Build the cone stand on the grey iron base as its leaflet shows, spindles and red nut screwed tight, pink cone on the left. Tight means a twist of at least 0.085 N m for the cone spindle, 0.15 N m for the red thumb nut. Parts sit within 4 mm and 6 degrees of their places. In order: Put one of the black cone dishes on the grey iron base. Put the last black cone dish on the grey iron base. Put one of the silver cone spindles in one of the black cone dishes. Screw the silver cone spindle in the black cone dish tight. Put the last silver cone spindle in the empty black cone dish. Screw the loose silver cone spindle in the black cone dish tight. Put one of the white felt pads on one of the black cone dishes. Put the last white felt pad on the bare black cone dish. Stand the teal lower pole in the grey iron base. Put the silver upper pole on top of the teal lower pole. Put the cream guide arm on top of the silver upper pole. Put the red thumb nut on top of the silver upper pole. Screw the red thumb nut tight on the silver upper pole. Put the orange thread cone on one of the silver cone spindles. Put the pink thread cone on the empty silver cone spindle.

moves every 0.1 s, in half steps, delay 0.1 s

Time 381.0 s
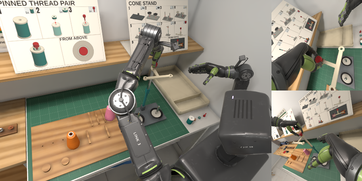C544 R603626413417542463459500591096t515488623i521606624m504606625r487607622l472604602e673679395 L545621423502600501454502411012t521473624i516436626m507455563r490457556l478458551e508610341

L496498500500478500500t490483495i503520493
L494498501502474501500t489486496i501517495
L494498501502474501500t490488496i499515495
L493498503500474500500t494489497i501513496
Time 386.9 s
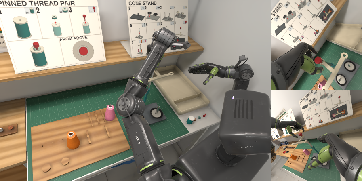C544 R603626413417542463459500591096t515488623i521606624m504606625r487607622l472604602e673679395 L545621423500600502500502400037t515489625i515417625m507456573r490459561l478460556e516623349

L499496497l500500502
L498490496r500500502e498486496
L500484496e500476496
L494476494501498498500l501501502e497474491
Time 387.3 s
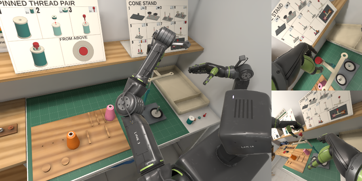C544 R603626414417542463459500591096t515488623i521606624m504606625r487607622l472604602e673679395 L545620423500600502500502400037t515489625i515417625m507456574r490460565l478460558e515621348

L486470489500494496500e491470487
L470476480502490494500e473476480
L448494469502486489500e442494468
L432512458504484486500e418510454
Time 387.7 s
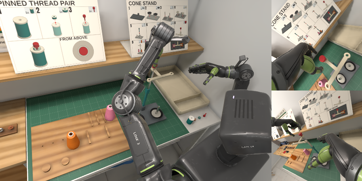C544 R604626414417542463459500591096t515488623i521606624m504606625r487607622l472604602e673679395 L541615420504600503506502400037t515489625i515417625m507456574r490460566l479461560e511615345

L423528450505482484500e406522442
L421540445505480484500e408536436
L424546444505478484500e420550439
L430548443506478483500e428560435
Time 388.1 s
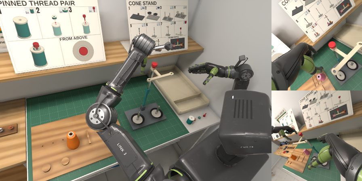C544 R603626413417542463459500591096t515488623i521606624m504606625r487607622l472604602e673679395 L524622409514599508521505402037t515489625i515417625m507456574r490460566l479461560e491620332

L433550442508478484500
L433552442507478485500
L434552441507478485500
L435552439509478487500
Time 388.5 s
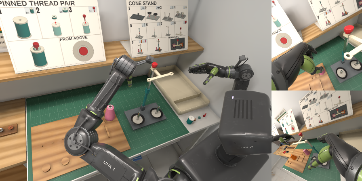C544 R603626413417542463459500591096t515488623i521606624m504606625r487607622l472604602e673679395 L510634398524595518539507408037t515489625i515417625m507456574r490460566l479461560e476634317

L436554437509478487500
L437554438507478485500
L439554437507476485500
L439554437509476487500
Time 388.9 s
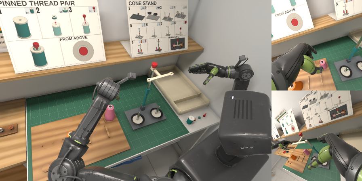C544 R603626413417542463459500591096t515488623i521606624m504606625r487607622l472604602e673679395 L496646385530591529555508417037t515489625i515417625m507456574r490460566l479461560e468647296

L440556435509476487500e495526382
L442556434509474487500
L442554434508474488500
L442552434508474488500
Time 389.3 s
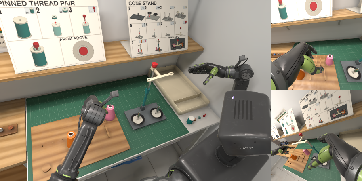C544 R603626413417542463459500591096t515488623i521606624m504606625r487607622l472604602e673679395 L482659371532585541571507430037t515489625i515417625m507456574r490460566l479461560e467653270

L442552434509474487500
L442552434509474487500
L441552433509474489500
L441552433509474489500
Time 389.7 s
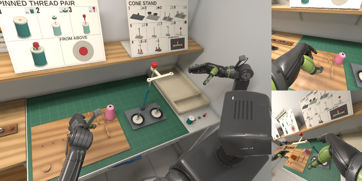C544 R603626413417542463459500591096t515488623i521606624m504606625r487607622l472604602e673679395 L469670357530579553584504446037t515489625i515417625m507456574r490460566l479461560e472648245

L441552436511474490500
L439552439511472490500
L439552439511472490500
L445548448512476493500
